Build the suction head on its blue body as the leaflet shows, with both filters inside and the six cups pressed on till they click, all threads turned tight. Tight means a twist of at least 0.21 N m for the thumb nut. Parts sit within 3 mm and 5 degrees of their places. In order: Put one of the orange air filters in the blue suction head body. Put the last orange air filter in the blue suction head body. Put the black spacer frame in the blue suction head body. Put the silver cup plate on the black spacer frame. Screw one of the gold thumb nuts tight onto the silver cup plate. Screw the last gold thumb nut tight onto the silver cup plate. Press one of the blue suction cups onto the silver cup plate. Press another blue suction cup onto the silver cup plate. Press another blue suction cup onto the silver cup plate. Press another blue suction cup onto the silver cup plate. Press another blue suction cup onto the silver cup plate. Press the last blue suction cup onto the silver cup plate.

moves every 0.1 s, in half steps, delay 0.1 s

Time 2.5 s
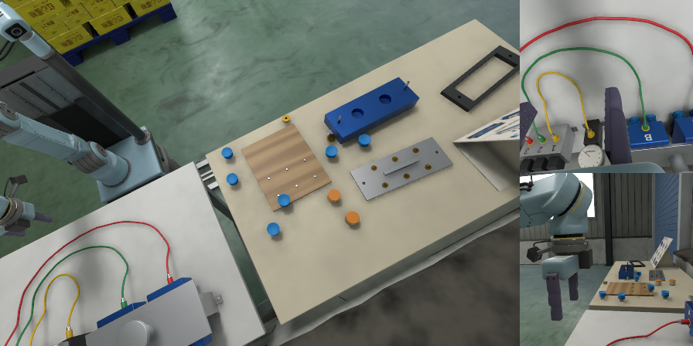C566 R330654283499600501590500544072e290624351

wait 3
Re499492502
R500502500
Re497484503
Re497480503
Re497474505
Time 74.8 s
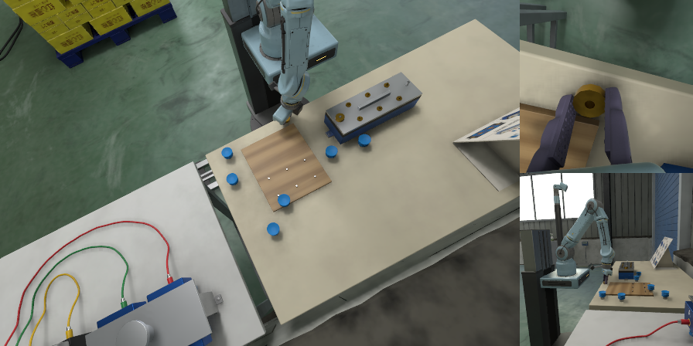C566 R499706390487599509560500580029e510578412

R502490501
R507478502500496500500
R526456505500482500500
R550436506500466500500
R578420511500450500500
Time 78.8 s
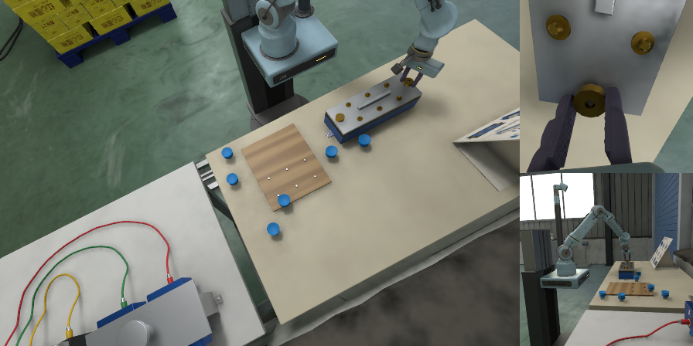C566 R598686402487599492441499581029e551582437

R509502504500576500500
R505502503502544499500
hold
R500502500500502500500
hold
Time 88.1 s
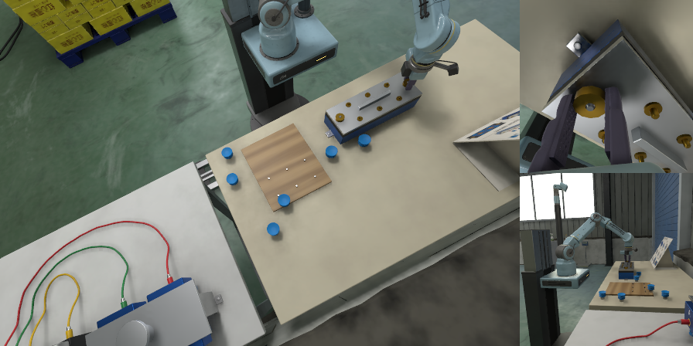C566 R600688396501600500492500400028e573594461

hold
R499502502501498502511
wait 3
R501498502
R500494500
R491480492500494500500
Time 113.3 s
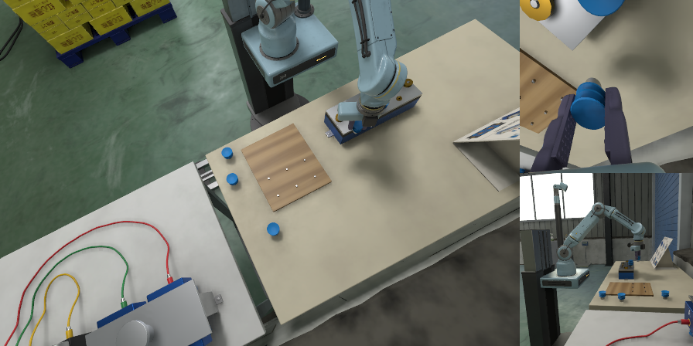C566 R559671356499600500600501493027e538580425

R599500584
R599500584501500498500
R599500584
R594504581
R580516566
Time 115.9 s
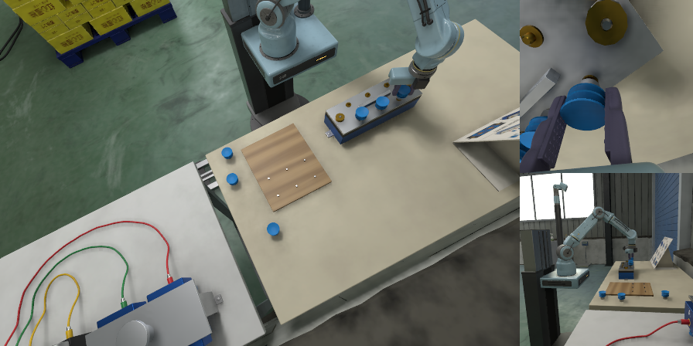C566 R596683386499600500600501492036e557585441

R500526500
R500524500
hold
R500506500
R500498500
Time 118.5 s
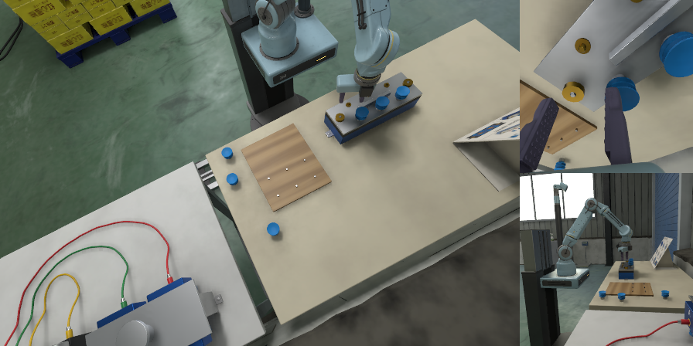C566 R548674376500600500600500493049e530569435

R370500469
R371500471498500501500
R371500471e453498476
R371500471
R370500469501500502503
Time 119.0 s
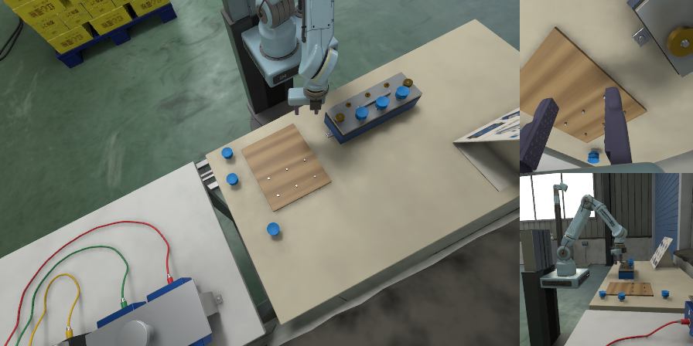C566 R513674369500600500600500493049e515568429

R370500469
R373502470
R373506470
R375522470
R375546472
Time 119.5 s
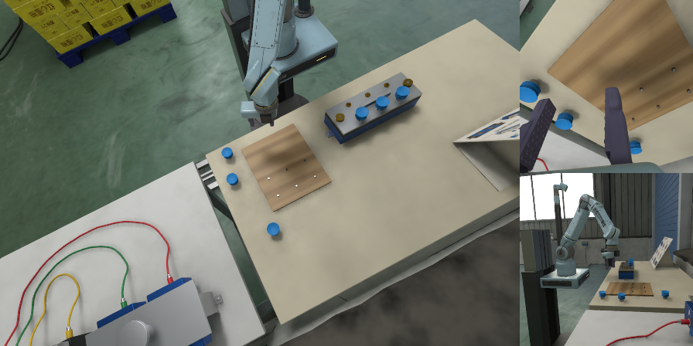C566 R478675361500600500600500493052e500572418

R384564473
R390576474
R415570479
R446552487
R473530493
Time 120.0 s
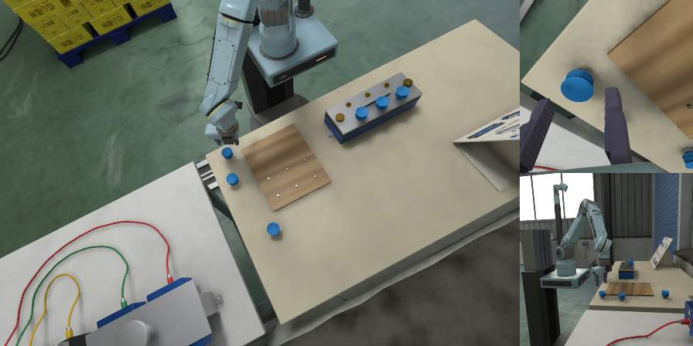C566 R450692355500600501600500493052e484585403

R491514496
hold
hold
R500500500
hold
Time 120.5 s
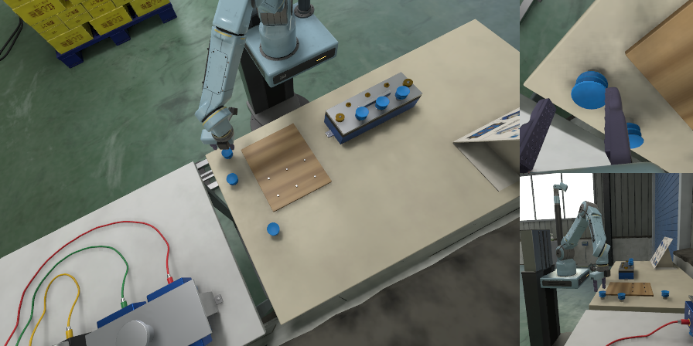C566 R448695355500600500600500493052e483586402

R501504498
R502508493
R504518491
R504530491
R504534493
R501526496
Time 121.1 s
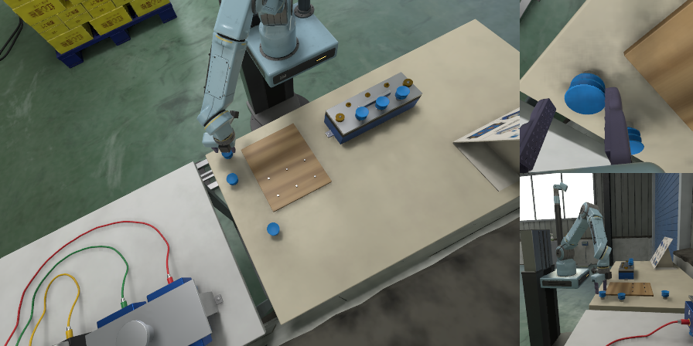C566 R449700353500600500600500493052e482590398

R496516499498500501489
R485508500
R486504502
R492502500
R500500500500500500484
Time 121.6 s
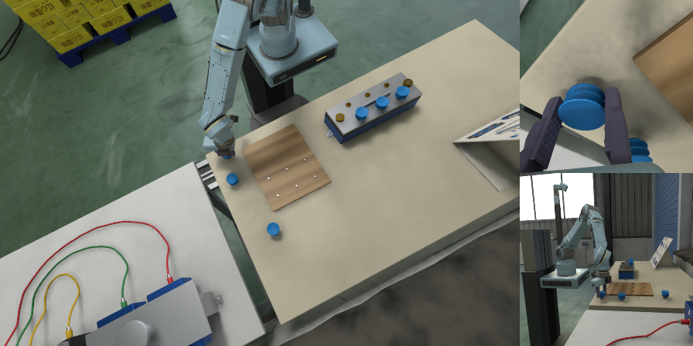C566 R446703353500600500600500493041e480591397

R500500500
hold
hold
hold
hold
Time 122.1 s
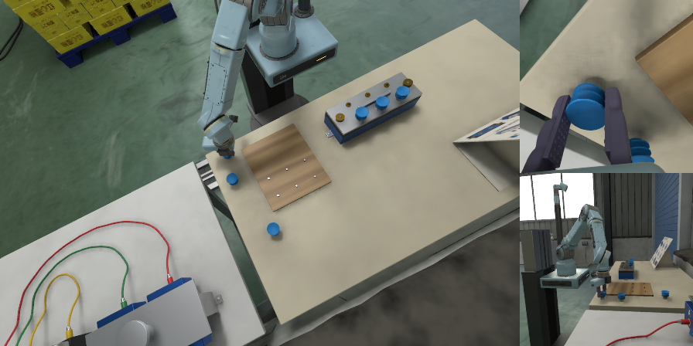C566 R446703353499600500600501493029e480591397

R500500500501500498493
hold
R500500500500500500500
R500500500500500500506
R500500500500500500500
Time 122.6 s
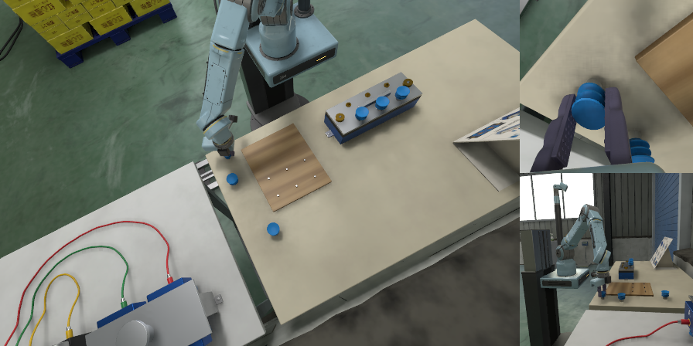C566 R446703353500600500600500493026e480592397

hold
hold
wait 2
R502492501
R507478502
R527454507
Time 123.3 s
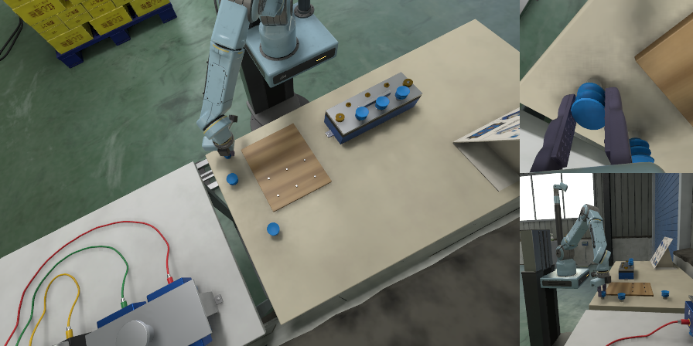C566 R447702353500600500600500493027e480590398

R550434515e549452538
R576422524
R594420529
R605430532
R612446534
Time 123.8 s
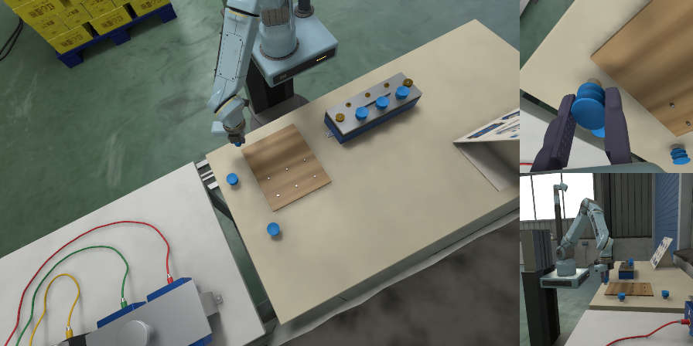C566 R465683358500600499600500493027e496575413

R614472533
R616488535
R616498535
R618500534
R616500535
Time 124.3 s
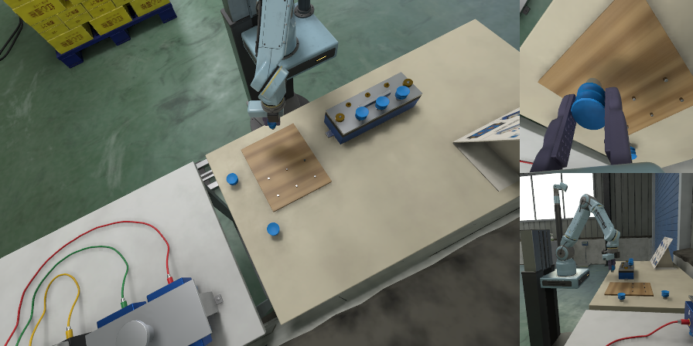C566 R496678367500600500600500493027e511569425

R616500535
R616500535
R616500535
R616500535e553504532
R616500535e555506532
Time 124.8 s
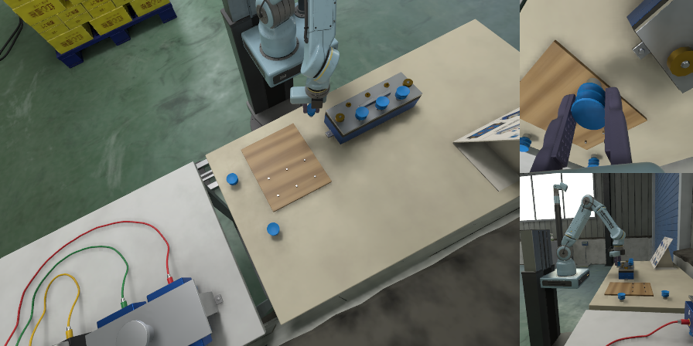C566 R528677376499600500600501493027e525568434

R610500535e550508527
R596502530e542508523
R568504520501500498500e531508514
R541506511e518506505
R516504504
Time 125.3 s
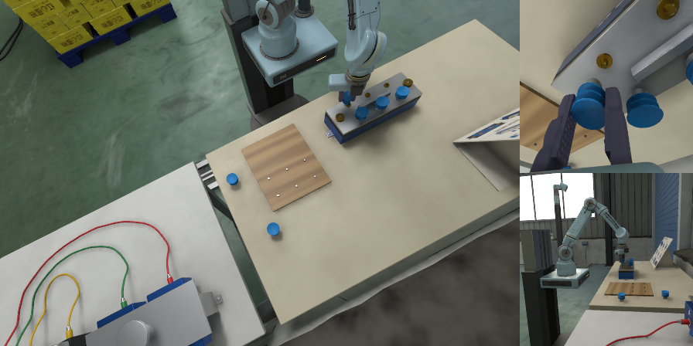C566 R551678382500600500600500493027e534570439

R504504501
hold
hold
hold
R499502504498500501500
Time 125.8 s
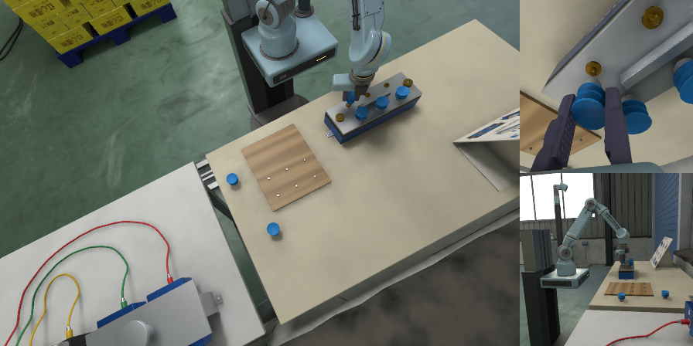C566 R553679383500600500600500493027e535571439

R500506508499500502500
R503508510499500502500
R503508510499500502500
R502506508
R503506503500500500504
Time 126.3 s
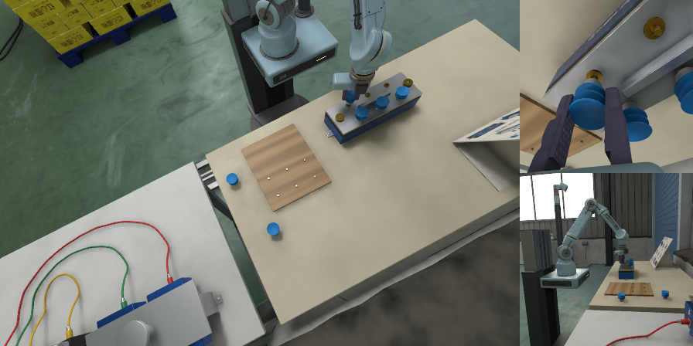C566 R554681385499600499600501492030e537571440

R504506499500500500490
R504504499500500500490
R504506501500500500490
R502510499500500500490
R500512500
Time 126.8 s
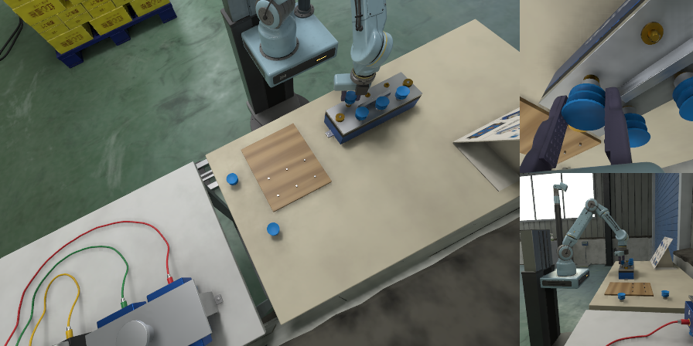C566 R555682385498600499600501492035e538572439

R500516500
R500522500
R500526500
R500522500
hold
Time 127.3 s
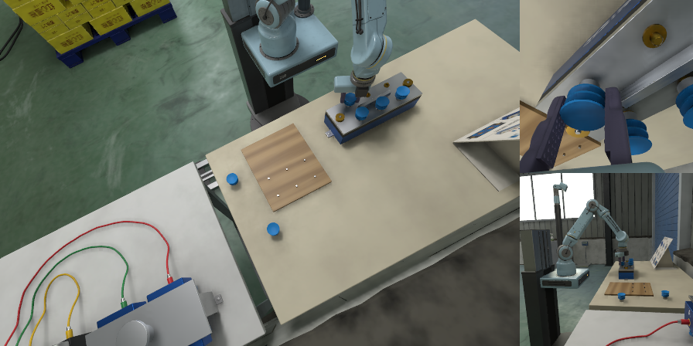C566 R555684385498600498600502492036e539573438

R501508502
R501498502
hold
hold
R501498502500500500512
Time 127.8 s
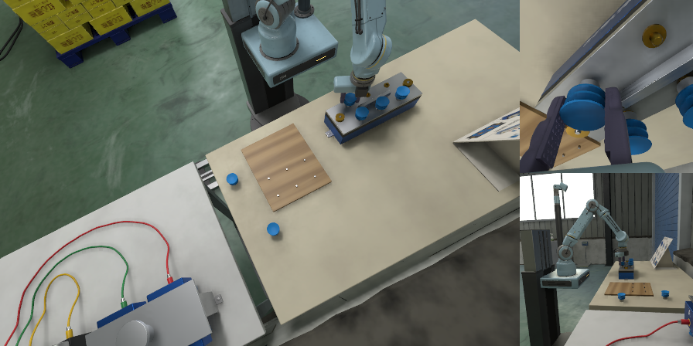C566 R555684385499600498600501493037e538572439

hold
R498498501
hold
R499498498
R502494499
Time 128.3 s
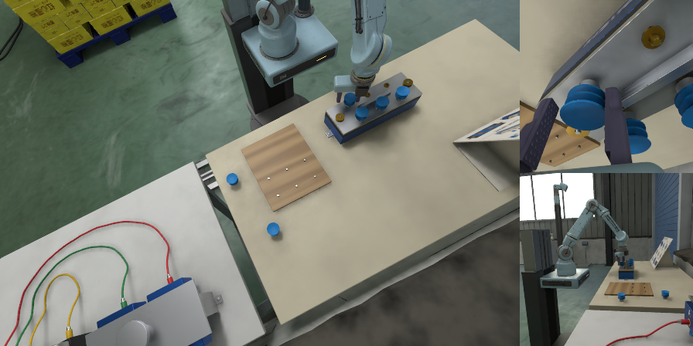C566 R555684385499600498600501493049e538572439

R502488499
R502474499
R497460497
R475460486
R450470471
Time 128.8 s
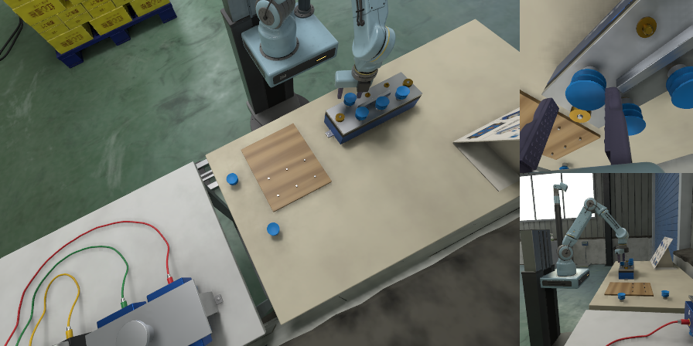C566 R553676384499600498600501493049e535569441

R421484452
R402494443
R390500438
R390500438
R388500437
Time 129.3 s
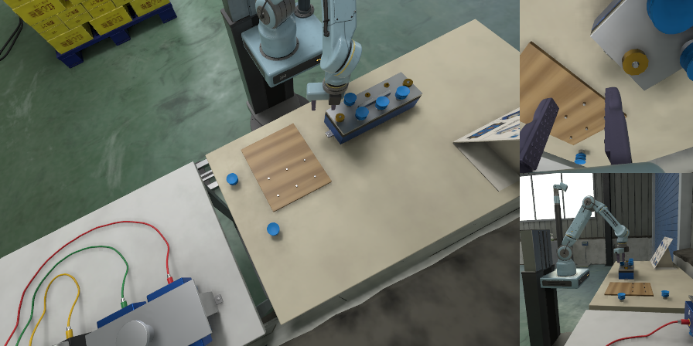C566 R527674369499600499600501493049e523569432

R390500436500500500500
R390500436
R388500437500500500503
R388500437500500500503
R390502438e457530446
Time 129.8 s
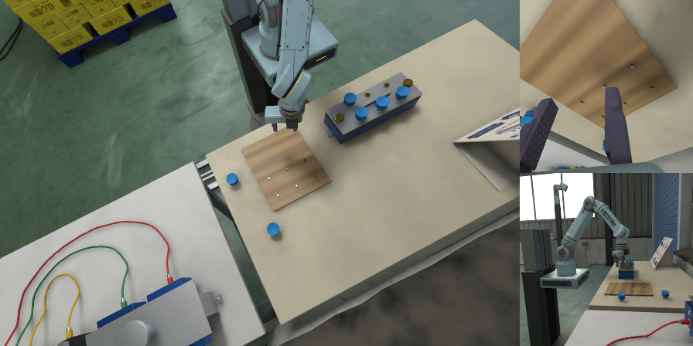C566 R497674353499600500600501493052e511574417

R390506436e456536442
R390516438
R395538439
R400560442
R407572446
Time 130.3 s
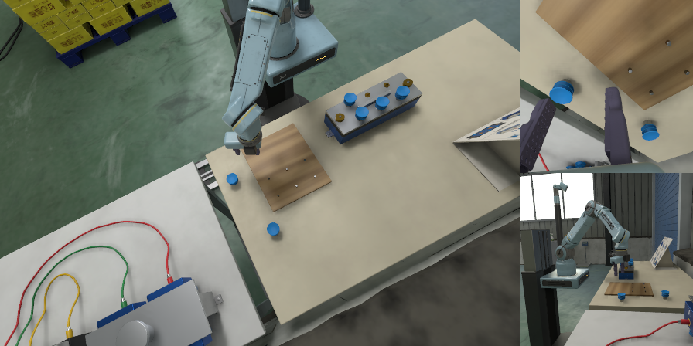C566 R468682337500600500600500493052e496587400

R418572453
R442558467
R469538480
R487518491500500500500
R497506497
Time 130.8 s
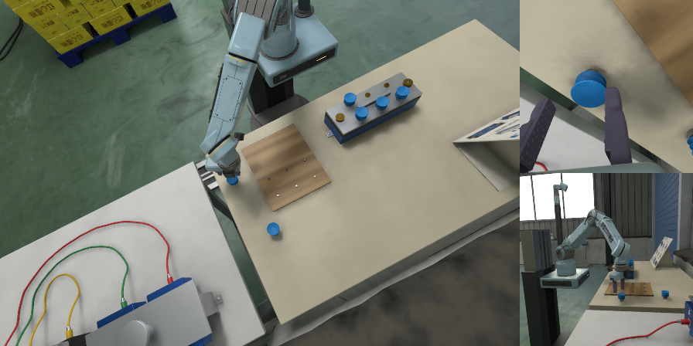C566 R454695329500600500600500493052e486600390

hold
hold
hold
R501506498
R502514493
R503526489
